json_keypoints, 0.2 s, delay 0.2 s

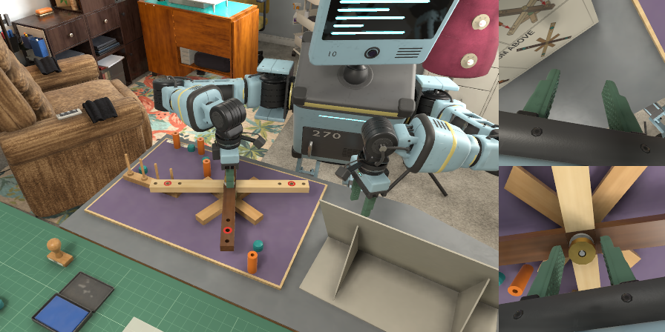R 405 -309 105, 0 0 -100, 95 31 0, 44. L 456 52 130, -1 -1 -100, -90 -44 1, 51. Base. Camera 1192 -79 798, -77 -17 -62, -22 97 1
{"right": {"points": [404.4, -308.8, 224.5, 374.6, -319.0, 104.4, 435.2, -298.8, 104.6]}, "left": {"points": [456.5, 52.8, 249.7, 423.5, 36.6, 130.1, 487.8, 67.8, 129.4]}, "base": [0.0, 0.0, 0.000]}

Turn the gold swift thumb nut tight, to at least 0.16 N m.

{"right": {"points": [404.0, -308.7, 224.5, 395.9, -339.5, 104.5, 413.8, -278.2, 104.5]}, "left": {"points": [456.5, 52.8, 249.9, 423.5, 36.6, 130.2, 487.8, 67.9, 129.6]}}
